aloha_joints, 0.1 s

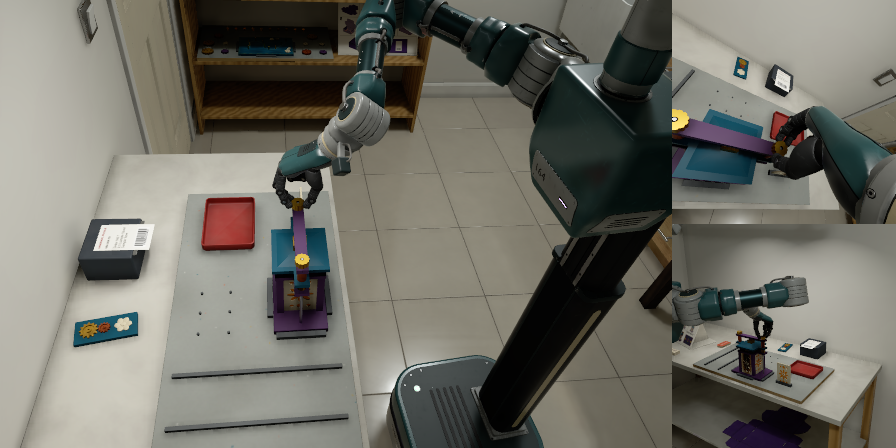R joints 101 53 -114 126 49 -79 102, 497 -167 235, 0 1 -100, 94 -35 0, 18, tips 17 30 124, 24 63 125, 6 64 125, -10 40 61, -21 39 55. Torso joints 785. Base. Camera 609 552 916, -18 -68 -71, -98 20 6
[1.768, 0.933, -1.987, 2.201, 0.849, -1.373, 1.776, 0.19, 0.017, 0.030, 0.124, 0.024, 0.063, 0.125, 0.006, 0.064, 0.125, -0.010, 0.040, 0.061, -0.021, 0.039, 0.055, 0.785, 0.000, 0.000, 0.000]

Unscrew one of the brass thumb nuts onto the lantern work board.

[1.818, 1.081, -2.049, 2.194, 0.880, -0.986, 1.243, 0.03, 0.016, 0.046, 0.119, 0.022, 0.055, 0.123, 0.006, 0.057, 0.123, -0.010, 0.040, 0.058, -0.021, 0.039, 0.053, 0.785, 0.000, 0.000, 0.000]
